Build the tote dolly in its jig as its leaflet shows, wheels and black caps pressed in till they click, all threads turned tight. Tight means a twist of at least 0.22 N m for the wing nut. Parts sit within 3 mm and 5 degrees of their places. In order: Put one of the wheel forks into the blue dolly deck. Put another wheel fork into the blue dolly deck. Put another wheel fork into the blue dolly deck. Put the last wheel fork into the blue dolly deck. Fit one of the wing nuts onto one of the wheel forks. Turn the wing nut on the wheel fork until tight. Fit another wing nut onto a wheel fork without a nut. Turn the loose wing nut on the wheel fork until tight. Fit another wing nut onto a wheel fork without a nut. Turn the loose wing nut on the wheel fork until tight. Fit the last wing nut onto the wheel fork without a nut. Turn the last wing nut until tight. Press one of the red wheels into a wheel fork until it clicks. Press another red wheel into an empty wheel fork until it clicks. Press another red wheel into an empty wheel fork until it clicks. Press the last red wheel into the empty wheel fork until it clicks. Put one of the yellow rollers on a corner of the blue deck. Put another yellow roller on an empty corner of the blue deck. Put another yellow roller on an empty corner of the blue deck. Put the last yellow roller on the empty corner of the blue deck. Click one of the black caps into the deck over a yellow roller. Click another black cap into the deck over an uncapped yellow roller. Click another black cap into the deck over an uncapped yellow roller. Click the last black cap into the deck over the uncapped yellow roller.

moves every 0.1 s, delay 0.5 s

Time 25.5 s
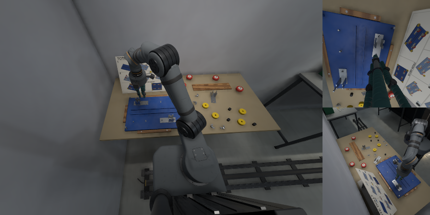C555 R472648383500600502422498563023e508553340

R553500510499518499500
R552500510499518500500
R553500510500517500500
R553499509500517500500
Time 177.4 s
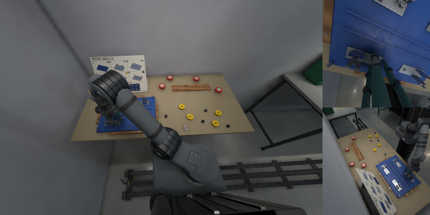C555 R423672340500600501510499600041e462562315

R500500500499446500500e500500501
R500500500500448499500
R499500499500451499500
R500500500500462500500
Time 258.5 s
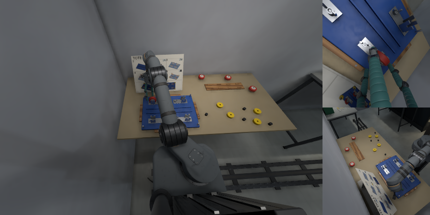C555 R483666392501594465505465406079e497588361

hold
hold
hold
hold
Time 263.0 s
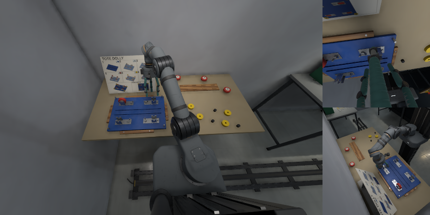C555 R484655392501594465565526571080e505578364

R546503526511490490500e507488495
R547503526510490489500
R546503526510490488500
R546503527510490488500
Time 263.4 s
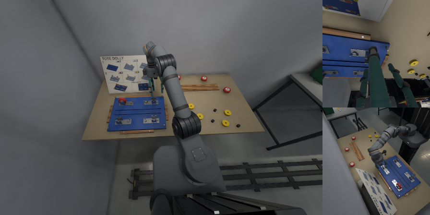C555 R495656398512596475555515582083e508574363

R547504526509490487500
R546504526509490487500
R546504527508490487500
R546503527508491487500
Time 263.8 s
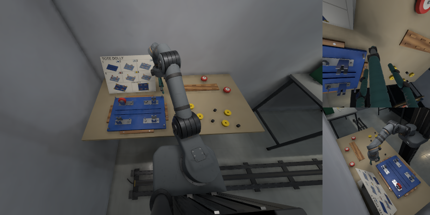C555 R516657410529595493543494590083e512569361

R546504526508491486500
R546504526508491486500
R547505526507491485500
R547505526507492485500
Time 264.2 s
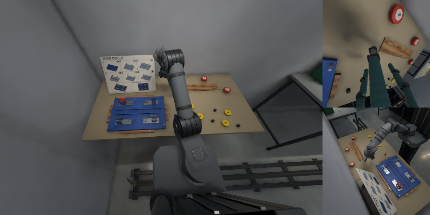C555 R536659421546588510526476593083e517569362

R546505527507492485500
R546504527507492485500
R547504527507493484500
R547505526507494484500
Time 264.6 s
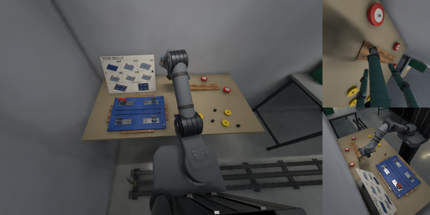C555 R556661432560575526507462592083e522573366

R545505526506494484500
R539504522505495486500
R530503517504496489500
R517501510503497493500
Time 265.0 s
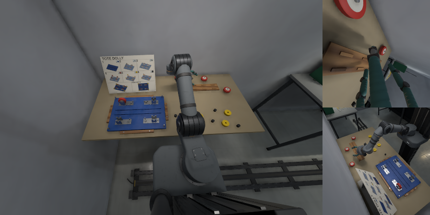C555 R579663445573555541485454588083e530582372

hold
hold
hold
hold
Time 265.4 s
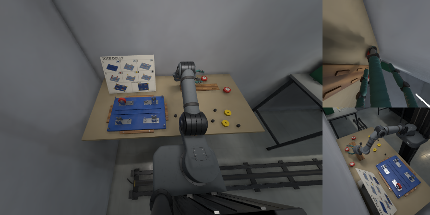C555 R594665454578539549471454584083e538596377

hold
R500500501
hold
hold
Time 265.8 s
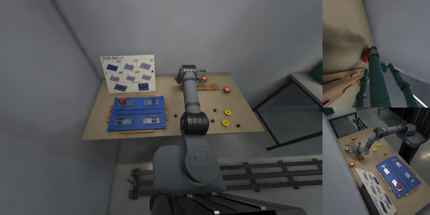C555 R597665455579534551467454582083e539597377

hold
R510504502501500500500
R519509504
R521512506
R515511508
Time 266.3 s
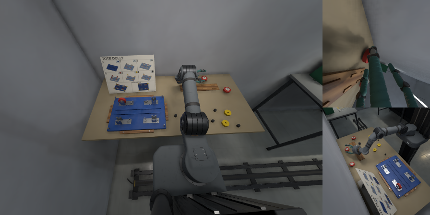C555 R597665456579534551467454582083e539598377

R510508507
R508507506
R505504504
R502503502
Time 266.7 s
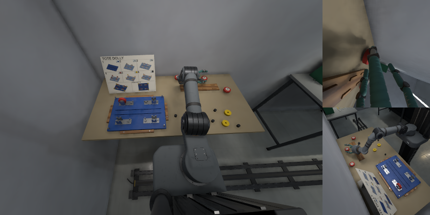C555 R603668457579534551468453582083e543602378

hold
R500500500
R500500500500500501460
R501500500500500501460
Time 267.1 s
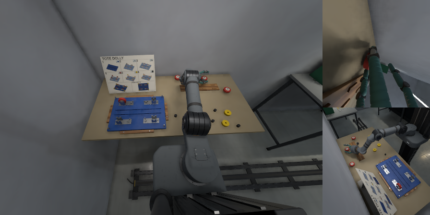C555 R607671460579534551468453582083e546607378

R500500500500500500460
R500500500500500500460
R500500500500500500490
R500500500500500500490
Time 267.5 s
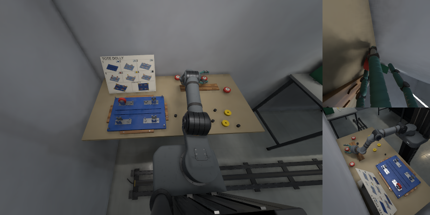C555 R607672460579534551468453582082e546607378

R500500500500500500490
hold
hold
hold
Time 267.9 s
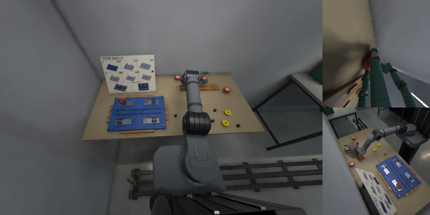C555 R607672460579535551468453582069e547607378

hold
R500486500
R499471499
R493460494501501502500
R484458488503502505500
R472465481506503509500
R464476474507505512500
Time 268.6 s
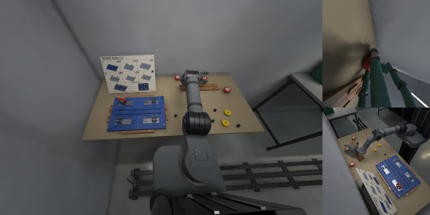C555 R607670460579534551467453582069e546605378

R459487471508506513500
R456495470508506514500
R456499469507507515500
R457500469507507515500
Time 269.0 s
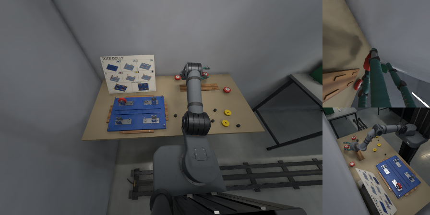C555 R602655456577537552471448580069e543585374

R456501469507507515500
R456501469507508515500
R455500470507508515500
R456500469506508514500
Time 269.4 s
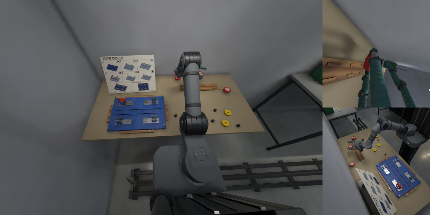C555 R582649442572547552491433574069e533570366

R456500469506508514500
R456501470506508515500e476485476
R455501470506509515500e476486476
R455500469505509514500
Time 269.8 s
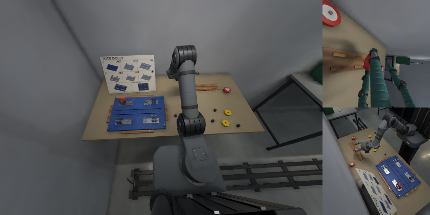C555 R565649431566555551511426566069e523561357

R456500469505509514500
R457500469505509515500
R456500469504510514500
R455501470504510514500
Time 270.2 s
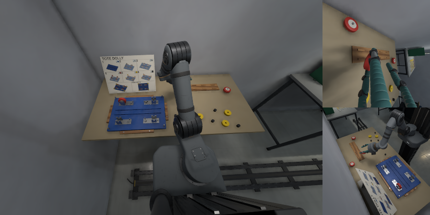C555 R546649417558564550535425556069e513554346

R455501470504510514500
R456500470504510514500
R456500470503510514500
R456500469503510514500
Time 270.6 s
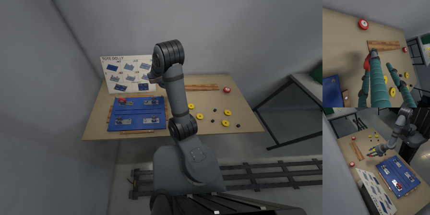C555 R527649404550572548557430544069e505549335

R456500469503511514500
R456500469502511514500
R455501470502511514500
R455500470502511514500
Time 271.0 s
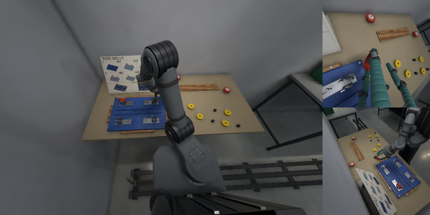C555 R506649389541579546578444528069e499546325

R456500470501511514500
R456500470501511514500
R456500470501512513500
R456500470500512513500
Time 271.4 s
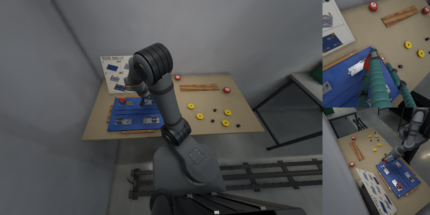C555 R489649377532584544590458514069e494544316

R456500470500511513500
R457500470500511513500
R457500470499512513500
R456501470499512513500
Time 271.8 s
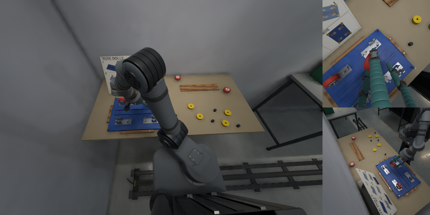C555 R470649364522588542597477497069e488544309

R456503471499511513500
R458505471499511513500
R465507476498509511500
R474509482498507508500
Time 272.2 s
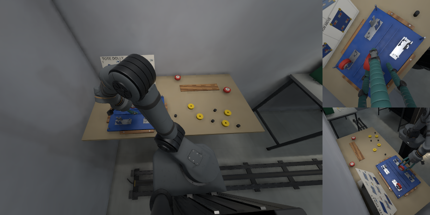C555 R451649351512591538598496479069e482544302

R486506491499504505500
R496502497
hold
hold
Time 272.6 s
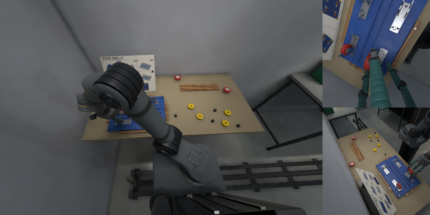C555 R432650338502593536591513462069e475546297

R499505502501499499500
R497510503502498499500
R497510502
R499508500501499500500
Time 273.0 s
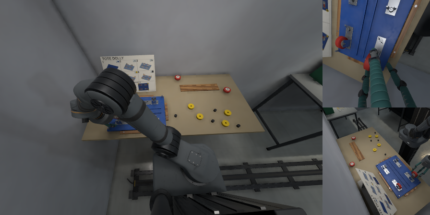C555 R427653334498594534589518457069e473547296

R501507499
R500508499
R500509500
R500511500
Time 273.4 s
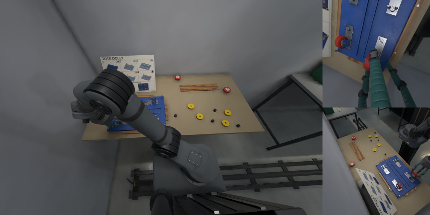C555 R426655335498593536589517459069e470549296

R500513500
R500514500
R500515500
R500515500
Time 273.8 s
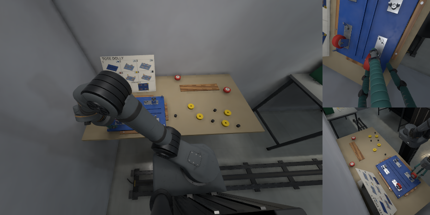C555 R426659335498593536590518459069e468550297

R500512500
R500509499
R500505499
hold
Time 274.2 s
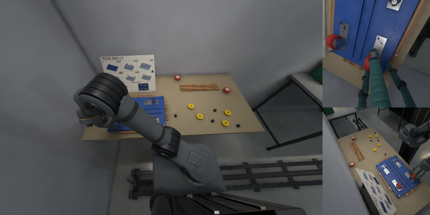C555 R426666335498593536590518459069e465553298

hold
R500502499
R500500499
R500498499
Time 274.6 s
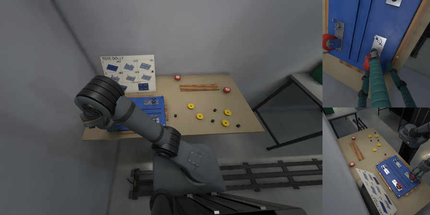C555 R426669336498593537589518459069e462555298

R500497499
hold
hold
R500497499500500500512
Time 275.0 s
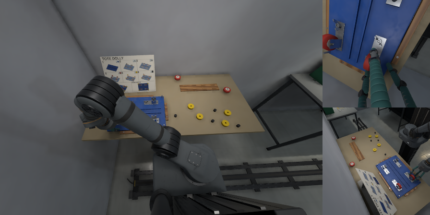C555 R426669335498593537589518459069e463554298

hold
hold
hold
hold
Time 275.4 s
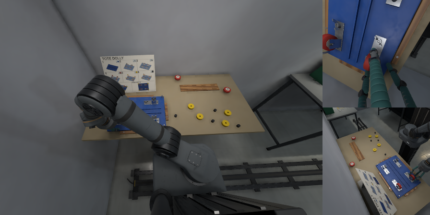C555 R426669335498593536589518459069e463554298

hold
hold
hold
R500487500
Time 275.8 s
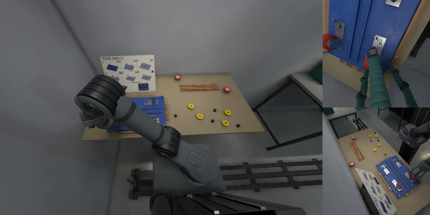C555 R426668335498593536589518459081e463554298

R501472501
R507462503500499498500
R515461506500497496500
R529473512500494493500
R543488517500492489500
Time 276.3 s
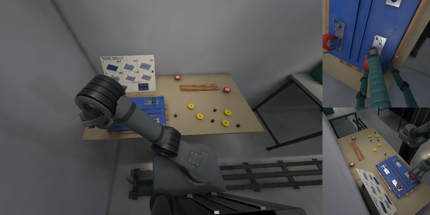C555 R426666335498593536589518459081e465553298

R549497520500491487500
R549501520499491487500
R550503520499491487500
R550504519498491487500
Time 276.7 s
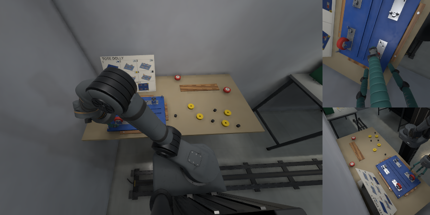C555 R435651339502593536593511466081e476546297

R550503519498491488500
R549503519498491488500
R549503519498491487500
R549503520497491487500
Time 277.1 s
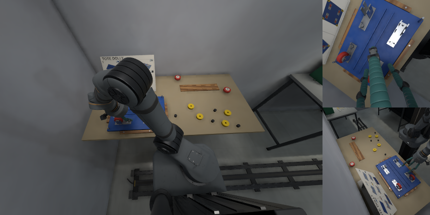C555 R454651346513592536597495478081e485543302

R549504520497491487500
R549504519497491488500
R549503518496491488500
R549503519496492488500
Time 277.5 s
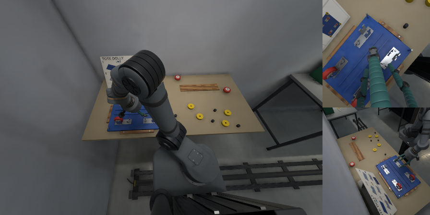C555 R476652355524590536597477492081e492542307

R549503519496492488500
R548503519496492488500
R548503519496492488500
R549503519495492488500
